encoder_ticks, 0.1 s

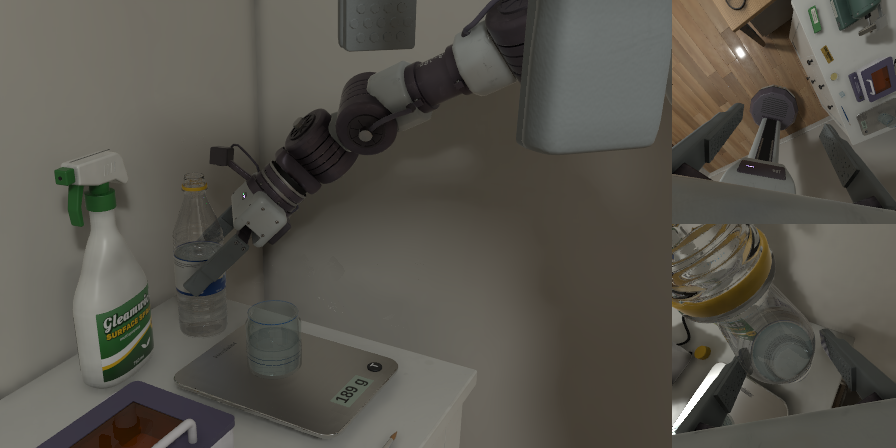R joints 20 93 -57 65 -7 22 93, 453 -752 88, 72 -9 -69, -12 -99 0, 92. L joints 163 -6 -141 83 -31 79 -171, 446 -5 483, 0 0 -100, 0 -100 0, 104. Torso joints 654. Camera 522 165 508, -25 -90 -37, -96 27 0
2276,3103,1402,2787,1965,2300,3104,92,3905,1976,440,2987,1699,2945,98,104,654

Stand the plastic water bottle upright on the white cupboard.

2276,3103,1402,2787,1965,2300,3104,92,3905,1976,440,2987,1699,2945,98,104,654
